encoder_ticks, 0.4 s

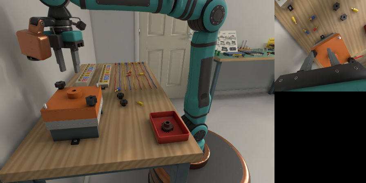R joints -28 -1 89 0 91 -58, 580 276 191, 0 0 -100, -100 7 0, 46. Camera 273 731 349, 14 -88 -45, -99 -15 -1
1729,2039,3060,2047,3088,1390,46

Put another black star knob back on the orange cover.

1729,1911,3236,2046,3043,1280,46
